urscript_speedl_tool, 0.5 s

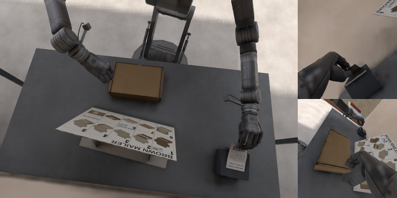R -191 738 355, 1 100 0, 89 -1 -45, 32, tips 15 23 124, 21 70 126, 4 70 125, -13 71 121, -28 72 109. L 392 763 37, -17 53 -83, 20 84 50, 0, tips 15 -42 123, 21 -54 125, 4 -53 124, -12 -49 120, -27 -52 109. Base. Camera 1655, 1 95 30, 100 -1 0

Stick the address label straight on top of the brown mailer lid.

speedl(in_tool([-0.005, 0.045, -0.001, 0.00, 0.00, 0.00]), a=5) # right
rq_move(172) # right
set_thumb([0.000, 0.000, 0.000]) # right
set_index([0.000, 0.000, 0.000]) # right
set_middle([0.000, 0.000, 0.000]) # right
set_ring([0.000, 0.000, 0.000]) # right
set_little([0.000, 0.000, 0.000]) # right
speedl(in_tool([0.044, -0.077, -0.070, -0.01, -0.01, -0.01]), a=5) # left
rq_move(255) # left
set_thumb([0.000, 0.000, 0.000]) # left
set_index([0.000, 0.000, 0.000]) # left
set_middle([0.000, 0.000, 0.000]) # left
set_ring([0.000, 0.000, 0.000]) # left
set_little([0.000, 0.000, 0.000]) # left
set_base([0.000, 0.000, 0.000])
